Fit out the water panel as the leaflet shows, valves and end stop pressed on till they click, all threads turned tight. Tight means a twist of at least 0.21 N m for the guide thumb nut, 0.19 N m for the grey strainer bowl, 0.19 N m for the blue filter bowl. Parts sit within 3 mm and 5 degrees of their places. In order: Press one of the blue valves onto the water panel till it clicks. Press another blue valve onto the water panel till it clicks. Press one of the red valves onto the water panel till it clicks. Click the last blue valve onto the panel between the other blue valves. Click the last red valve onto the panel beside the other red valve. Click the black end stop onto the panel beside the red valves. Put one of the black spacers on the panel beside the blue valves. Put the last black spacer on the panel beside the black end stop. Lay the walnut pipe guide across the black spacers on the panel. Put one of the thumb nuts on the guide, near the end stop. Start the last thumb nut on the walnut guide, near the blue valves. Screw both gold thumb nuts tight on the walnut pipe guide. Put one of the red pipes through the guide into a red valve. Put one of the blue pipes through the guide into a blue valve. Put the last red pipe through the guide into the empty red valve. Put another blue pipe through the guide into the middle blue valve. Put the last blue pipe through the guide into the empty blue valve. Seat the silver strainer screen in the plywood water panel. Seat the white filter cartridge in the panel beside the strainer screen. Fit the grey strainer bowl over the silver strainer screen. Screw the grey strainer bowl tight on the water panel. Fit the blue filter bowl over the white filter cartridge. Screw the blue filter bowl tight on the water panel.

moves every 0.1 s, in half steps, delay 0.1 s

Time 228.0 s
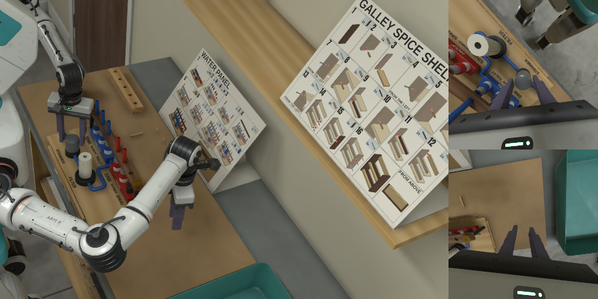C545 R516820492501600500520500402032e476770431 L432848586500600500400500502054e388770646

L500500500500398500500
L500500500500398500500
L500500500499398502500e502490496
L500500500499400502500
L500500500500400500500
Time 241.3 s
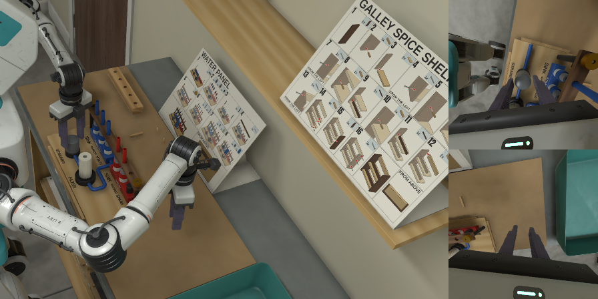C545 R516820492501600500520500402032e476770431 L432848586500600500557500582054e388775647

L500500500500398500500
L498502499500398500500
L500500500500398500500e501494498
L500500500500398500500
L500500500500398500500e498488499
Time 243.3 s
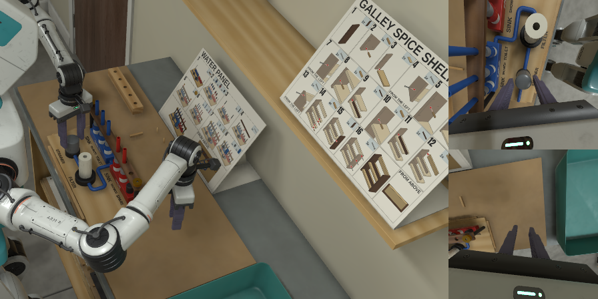C545 R516820492501600500520500402032e476770431 L432848586500600500432500426054e388768646

L500500500500502500460
L502500501500502500490
L502500501500508500490
L502500501500546500490e500496500
L502500501500586500500
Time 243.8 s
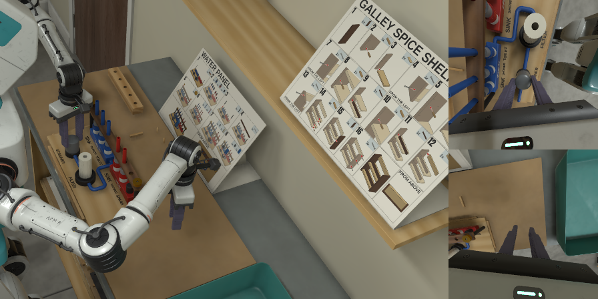C545 R516820492501600500520500402032e476770431 L432848586500600500430500428043e388769646

L502500501500604500500
L502500501500608500500e502508501
L502500501500608500500
L502500501500608500500
L502498501500608500500e498506504
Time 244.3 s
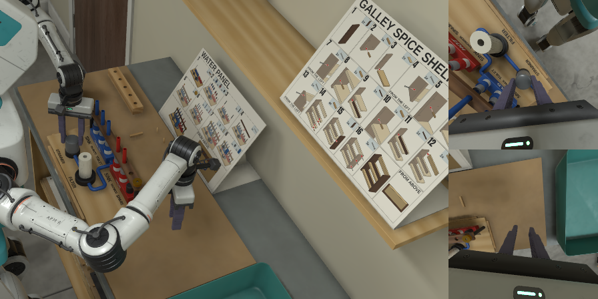C545 R516820492501600500520500402032e476770431 L432848586500600500403500525043e389771646

L502498501500606500500
L502498501500606500500
L502498501498608499500e495506504
L502498501500608500500
L502498501500600500500
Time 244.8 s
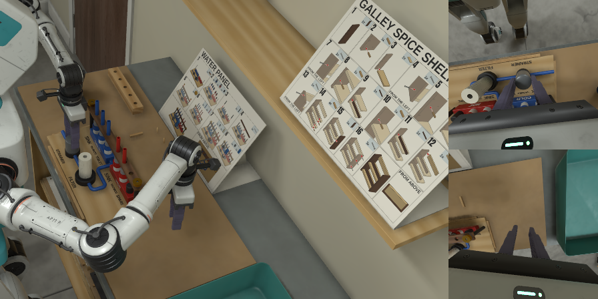C545 R516820492501600500520500402032e476770431 L432848586500600500462500592043e389773647

L502498501498562499500
L502498501500524500500
L499498502
hold
L499498502500502500511
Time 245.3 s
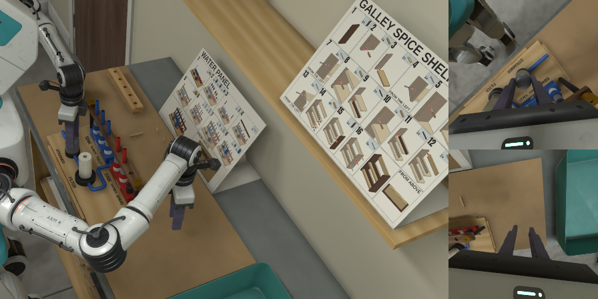C545 R516820492501600500520500402032e476770431 L432848586500600500508500600043e389774647

hold
hold
hold
hold
hold
L498496499
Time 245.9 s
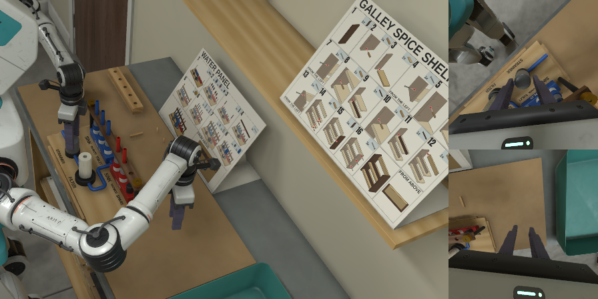C545 R516820493501600500520500402032e476770431 L432848586500600500509500600054e389774647

L498478499e496482500
L500460500500494500500
L502470501500460500500
L500490500500426500500
L500500500500410500500e499488497
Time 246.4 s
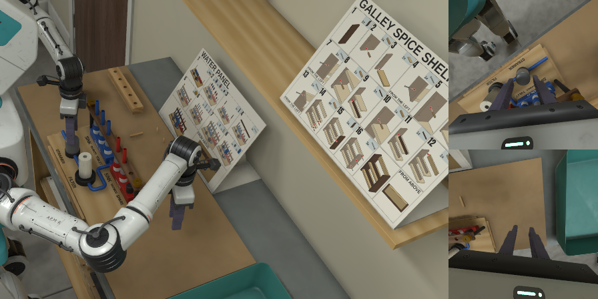C545 R516820492501600500520500402032e476770431 L432842586500600500488500599054e388770647

L500500500500408500500
L500500500500408500500
L500500500500406500500e500488496
L500500500500406500500
L500500500500408500500
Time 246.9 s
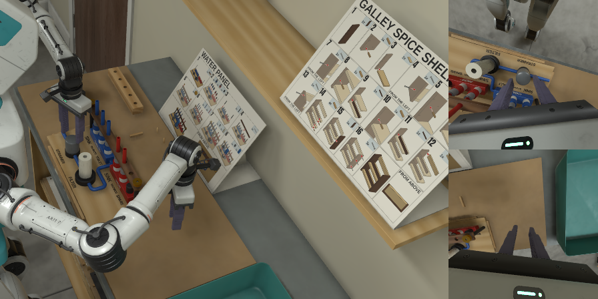C545 R516820492501600500520500402032e476770431 L432842586500600500415500553054e387768646

L500500500500408500500e497484496
L500500500500408500500
L498500499500408500500
L500496500500414500532
L501478503500446500500e493480496
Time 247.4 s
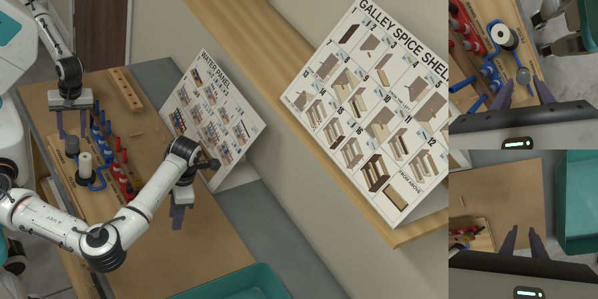C545 R516820492501600500520500402032e476770431 L432842586500600500408500461054e387764646

L498456508500480500500e485476499
L495440522499490502500e470476505
L493434542499488502500
L489440562500484500500
L487452579500478500500
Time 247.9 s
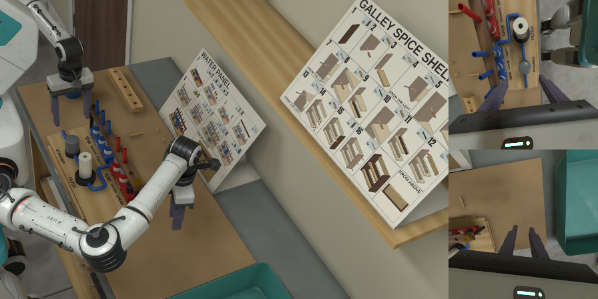C545 R516820492501600500520500402032e476770431 L431828593500600500415500447086e380759647

L483468591502474501500
L483482595502472501500
L484494598502472501500e438518514
L484502598502472501500e442518510
L484508598502472501500e448522508
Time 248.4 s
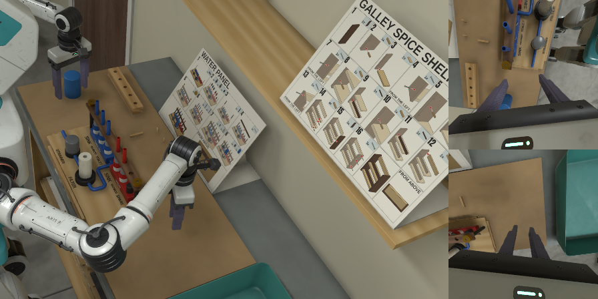C545 R516820492501600500520500402032e476770431 L425822621500600499434500425086e358764653

L484514598502472501500
L482518597502472501500
L483524595502472501500
L485528592502472501500
L485530587502474501500
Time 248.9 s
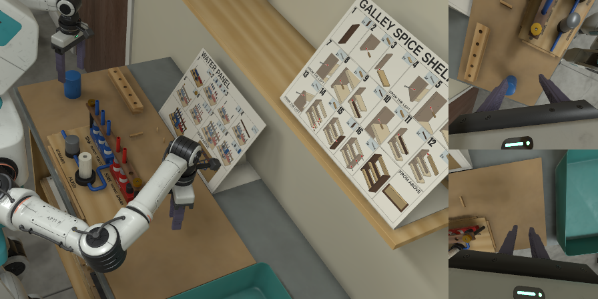C545 R516820492501600500520500402032e476770431 L421826646500600499454499411086e348770654

L488530577503478499500
L490532565503482499500
L493532546503486499500
L495530531502490501500e496502500
L497524514
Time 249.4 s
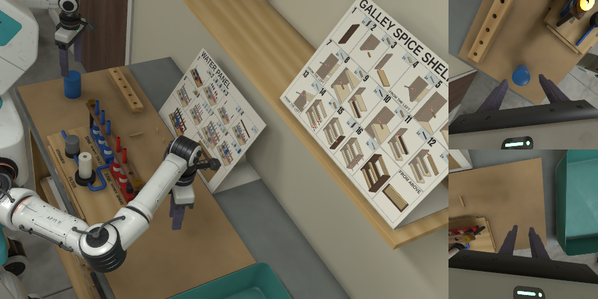C545 R516820492501600500520500402032e476770431 L418835663500600500471500404086e344775654

L501518503501500498500
L500514500
L500508500
hold
hold
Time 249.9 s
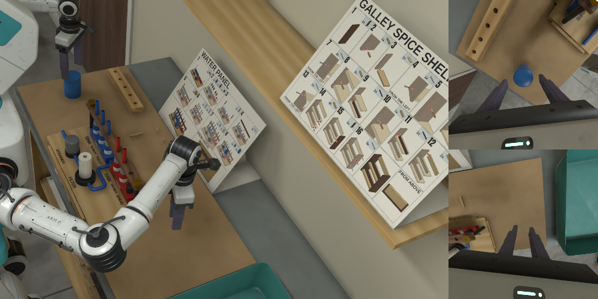C545 R516820492501600500520500402032e476770431 L418839664500600500471500404086e344776654

hold
L503516499
L503532499
L501536498
L500532500
L500532500
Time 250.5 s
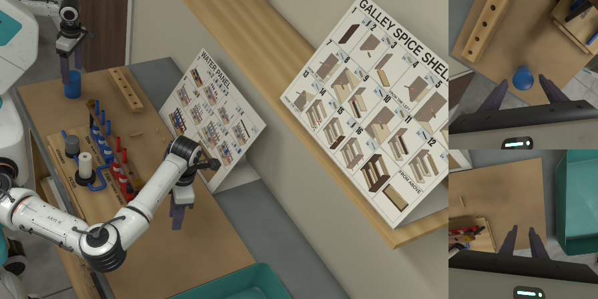C545 R516820492501600500520500402032e476770431 L418845664500600500471500404086e344777655

L500530500
L500518500
hold
hold
L500500500500500500460
L500500500500500500460
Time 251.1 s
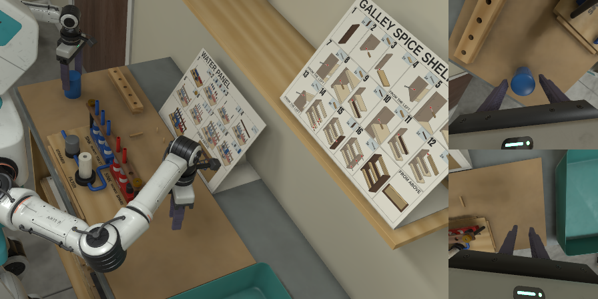C545 R516820492501600500520500402032e476770431 L418850664500600500471500404086e344778655

L500500500500500500460
hold
L500500500500500500460
L500500500500500500490
L500496500500498500490
L500476500500498500490
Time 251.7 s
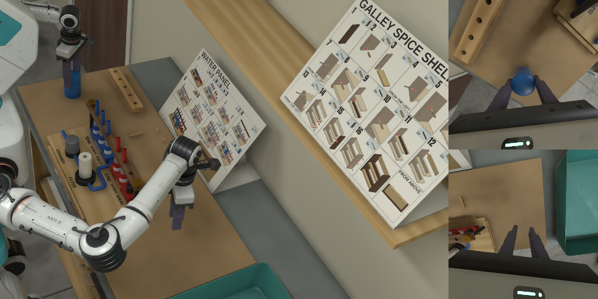C545 R516820492501600500520500402032e476770431 L418851664500600500471500404059e344778655

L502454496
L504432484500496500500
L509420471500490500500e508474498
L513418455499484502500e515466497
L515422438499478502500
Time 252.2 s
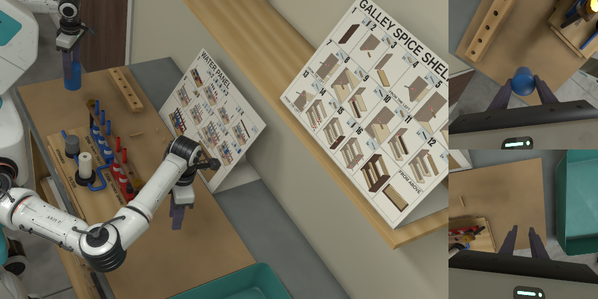C545 R516820493501600500520500402032e476770431 L419836661501600500476500403059e344775654

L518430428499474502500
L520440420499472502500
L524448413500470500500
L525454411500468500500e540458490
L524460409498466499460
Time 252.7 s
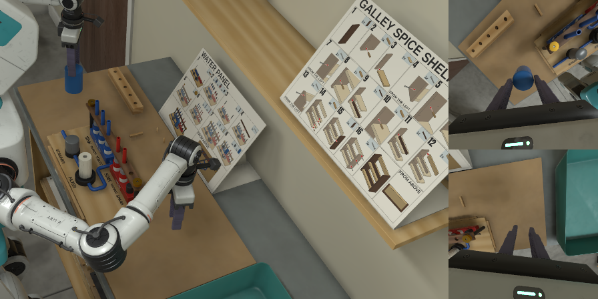C545 R516820493501600500520500402032e476770431 L425818640500600501501501400055e352766653

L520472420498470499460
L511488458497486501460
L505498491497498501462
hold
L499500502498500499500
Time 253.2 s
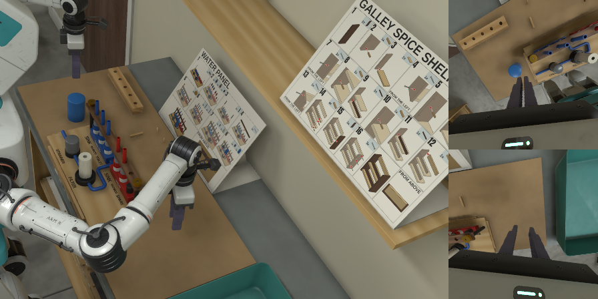C545 R516820493501600500520500402032e476770431 L429812625500600500520500402000e360759651

hold
L500500500500500500540
L497506510500492500540
L494514524500478500540
L492536532500470500540
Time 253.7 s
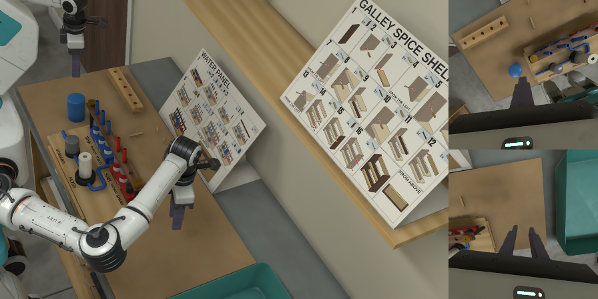C545 R516820492501600500520500402032e476770431 L429812626500600500523500403000e359759651

L493562535500470500540
L494578528500474500540
L494578520500482500527
L497568510500490500500e490522506
L498554504e494512503
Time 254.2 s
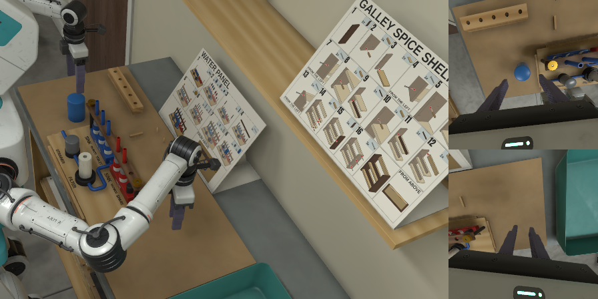C545 R516820493501600500520500402032e476770431 L427829633500600500546500411086e355767654

L499538502
L499526502
L500516500
L500510500
hold
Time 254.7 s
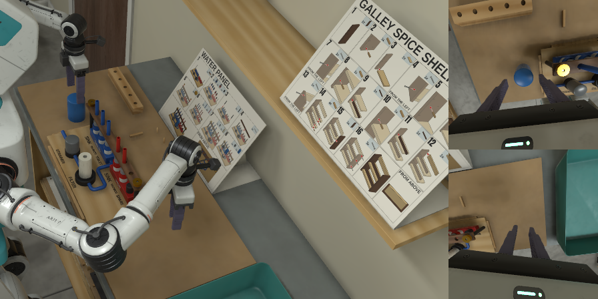C545 R516820493501600500520500402032e476770431 L426839634500600500548500412086e354770654

hold
L503502499
L503516499
L503528499
L501532498
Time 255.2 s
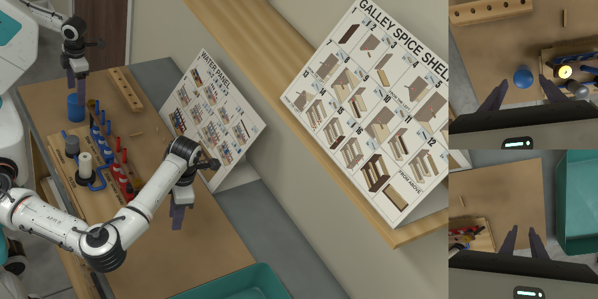C545 R516820492501600500520500402032e476770431 L427842634500600500548500412086e355771654

L501532498
L498534499
L500530500
L500518500
L500504500501500498500
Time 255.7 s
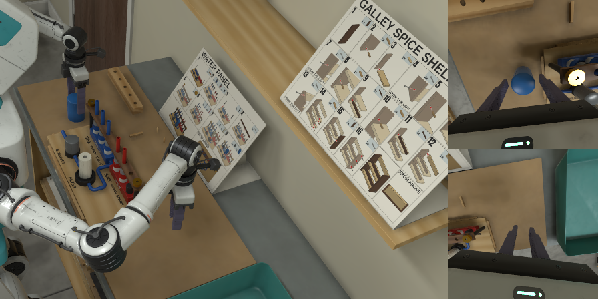C545 R516820492501600500520500402032e476770431 L427850634499600500548500412086e355774655

L500500500
L500500500500500500460
L500500500500500500460
L500500500500500500460
L500500500500500500460
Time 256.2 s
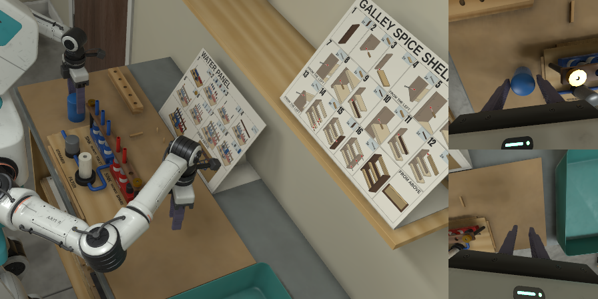C545 R516820492501600500520500402032e476770431 L427851634500600500547500412063e355774655

L500500500500500500490
L500500500500500500490
L500496500500500500490
L500476500
L501450498
L502430496500498500500e498472495
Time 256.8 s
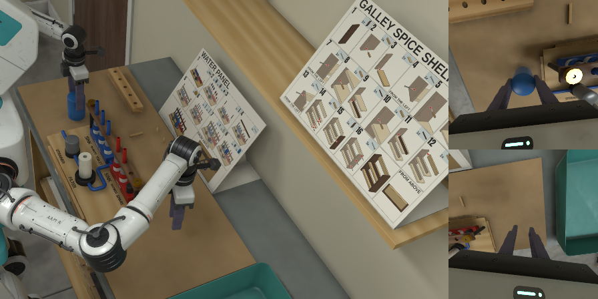C545 R516820493501600500520500402032e476770431 L427847634500600500547500412059e355773655

L501418494500496500500e502466492
L503408486500496500500e509466491
L505404478499494502500e516462491
L507406470499490502500e523458487
L512410461500488500500e526456485
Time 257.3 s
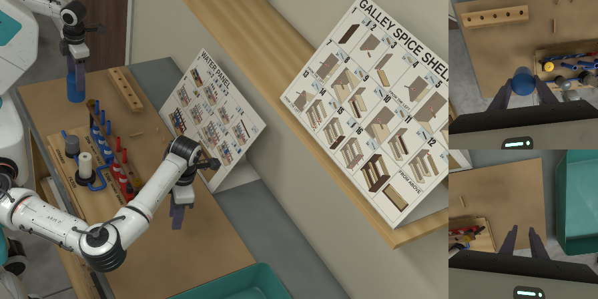C545 R516820493501600500520500402032e476770431 L428822630500600500552500414059e356765653

L514416449500486500500
L516424436500482500500
L519438426500478500500
L522452417499474502500
L524468409500472500500e548450462
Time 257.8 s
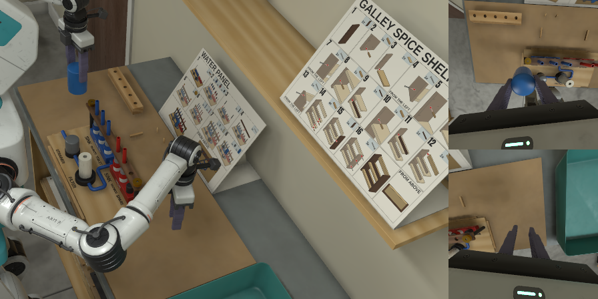C545 R516820492501600500520500402032e476770431 L433801610500600500568500427059e369749645

L524482404498472499500e548452458
L524494404498472499500e548460458
L526504405498470499500e551466455
L526518405498470499500e552472453
L523526406498472499500e553476451
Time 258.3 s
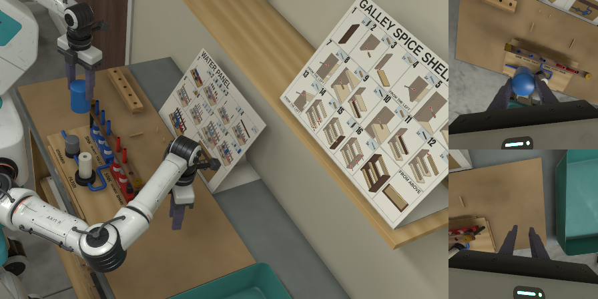C545 R516820492501600500520500402032e476770431 L439799586500600501584501446059e380739635

L523536410498474499500e552482449
L522542417498474499500
L519546431498478499500
L516546445498484499500
L511544463498490499500
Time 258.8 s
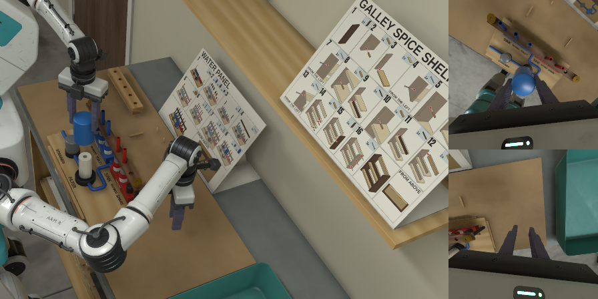C545 R516820492501600500520500402032e476770431 L445810564499600501595501468059e395735621

L507538479498494499500
L502530492
L501520498
L500512500
L500508500
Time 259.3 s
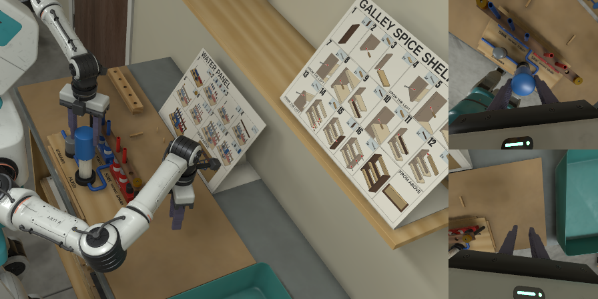C545 R516820493501600500520500402032e476770431 L446819559500600500596500471059e400737617

hold
hold
hold
L499504502
L499514502
L500532500e506504497
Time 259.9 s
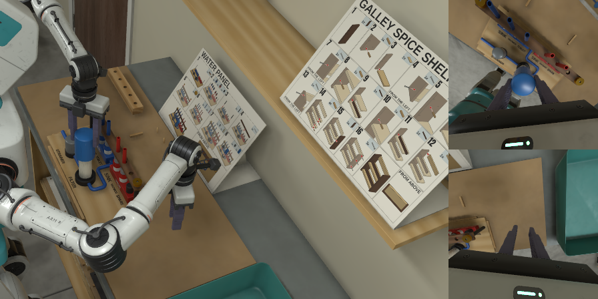C545 R516820492501600500520500402032e476770431 L446820560500600500596500471059e401737618

L498550499
L500558500
L500558500
L500558500
L500554500
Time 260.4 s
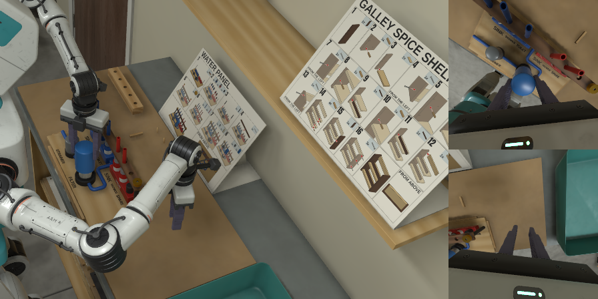C545 R516820492501600500520500402032e476770431 L446835560500600500596500471059e405741617

L500532500
L500510500
hold
hold
L500502500500544500500e502508505
L500502500500588500500
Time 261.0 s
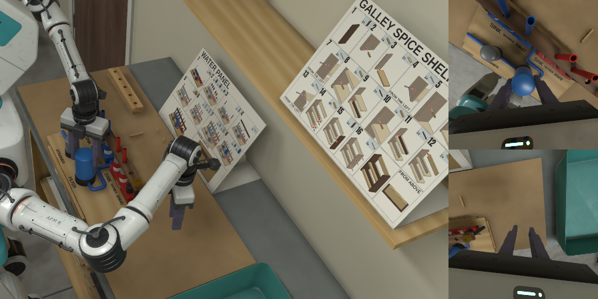C545 R516820492501600500520500402032e476770431 L446840559500600500596500471059e407744617

L500502500500602500500
L500502500500604500500e508526515
L500502500500606500500
L500502500500606500500
L500500500500606500500e507528513
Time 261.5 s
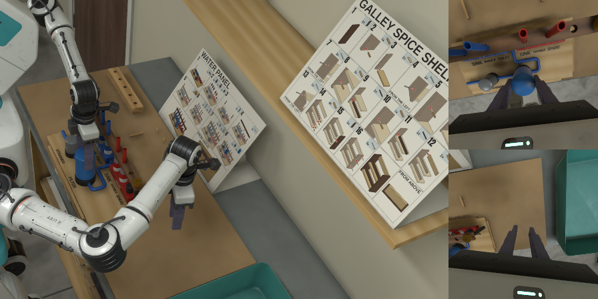C545 R516820492501600500520500402032e476770431 L446840559500600500534500406059e409751621

L500500500500606500500
L500500500500604500500e504522509
L500500500500604500500
L500500500500604500500e504522509
L500500500500604500500
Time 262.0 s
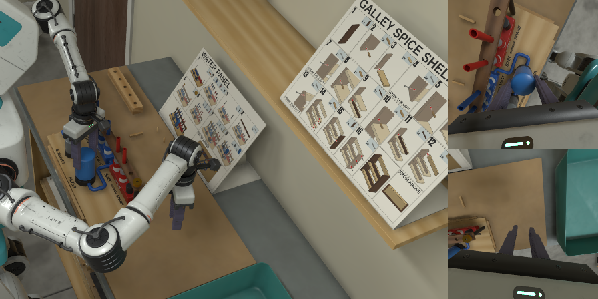C545 R516820492501600500520500402032e476770431 L446841559500600500439500421059e411758624

L500500500500604500500e503518506
L500500500500604500500
L500500500500604500500
L500500500500604500500e503516504
L500500500500604500500
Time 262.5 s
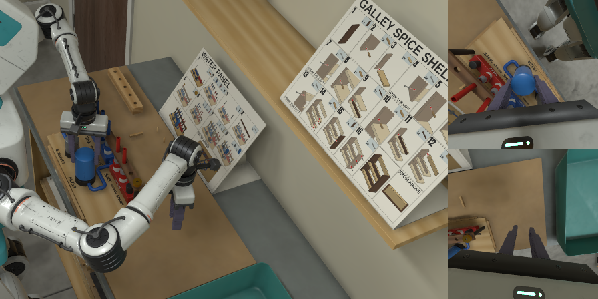C545 R516820492501600500520500402032e476770431 L446841559500600500400500509059e412764626

L500500500500604500500
L500500500500604500500e503516504
L500500500500604500500
L500500500500604500500
L500500500500604500500e502512501
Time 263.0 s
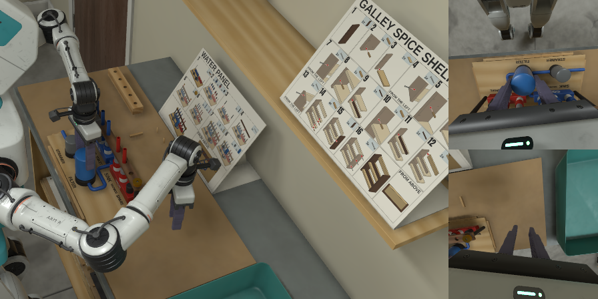C545 R516820492501600500520500402032e476770431 L446841559500600500454500589059e413769627

L500498500500604500500
L500498500500604500500
L500498500500604500500e502510501
L500498500500596500511
L500498500500560500500
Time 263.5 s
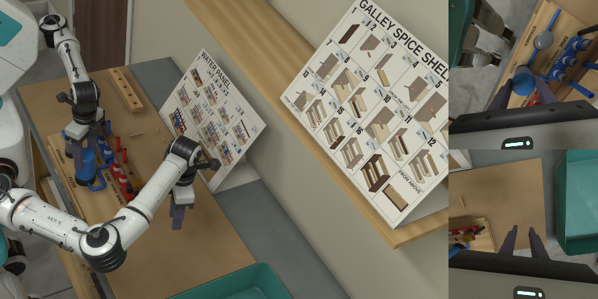C545 R516820492501600500520500402032e476770431 L446841559500600500558500581059e413774627

hold
hold
L500502500500492500500
L500502500500456500500
L500500500500418500500e498486499
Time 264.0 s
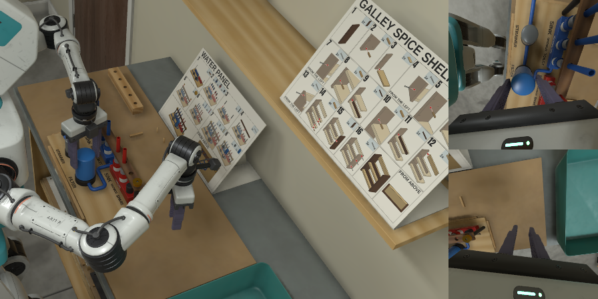C545 R516820492501600500520500402032e476770431 L446841559500600500570500572070e413774627

L500500500500402500500
L500500500500398500500
L500500500500398500500e496482498
L500500500500398500500
L500500500500398500500
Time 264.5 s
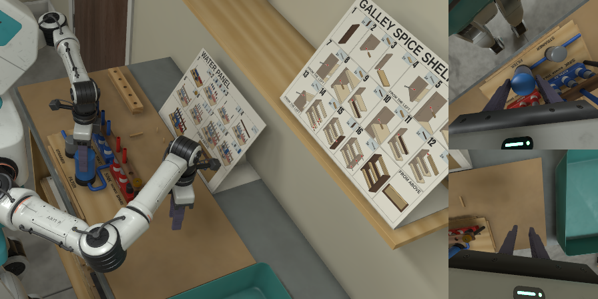C545 R516820492500600500520500402032e476770431 L446841559500600500488500599070e413770627

L500500500500400500500e497482496
L500500500500400500500
L500500500500398500500
L498500499500398500500
L500500500500398500500e496476495
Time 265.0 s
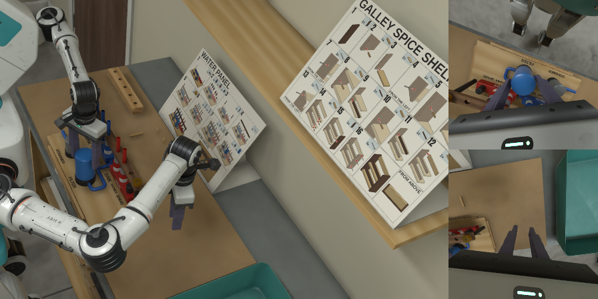C545 R516820492501600500520500402032e476770431 L446841559500600500411500545070e412766626

L500500500500398500500
L500498500500398500500
L500500500500400500500
L500500500500400500500e496478495
L500500500500398500500
